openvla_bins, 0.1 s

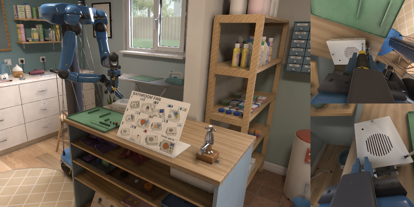R -294 -57 2041, 71 71 -2, -31 28 -91, 14. L -327 -148 1890, -2 95 30, -86 -17 48, 33. Base. Camera 639, 2 -95 -30

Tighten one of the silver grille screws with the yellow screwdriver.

128 128 128 128 128 128 39 128 128 128 128 89 116 0 128 128 128
